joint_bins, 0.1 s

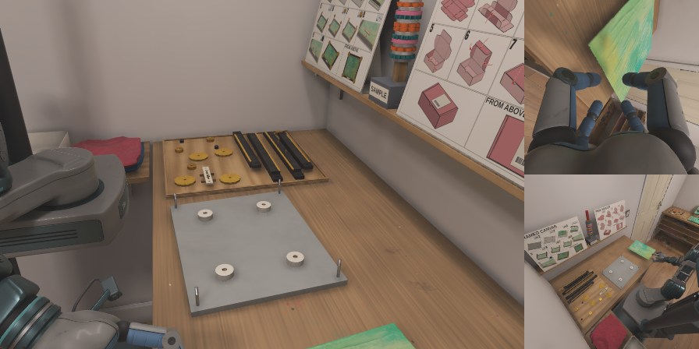R joints 128 -47 35 120 -42 -10 -4, 249 -539 84, 73 -36 -58, 6 -81 58, 56, tips 0 -37 157, 38 0 157, 0 38 158, -37 0 158. Torso joints 557. Base. Camera 280 -845 520, 21 87 -44, 97 -24 1

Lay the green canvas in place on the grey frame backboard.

128 129 136 127 127 124 123 89 128 128 128 128 128 128 128 128 128 128 128 128 128 128 128 128
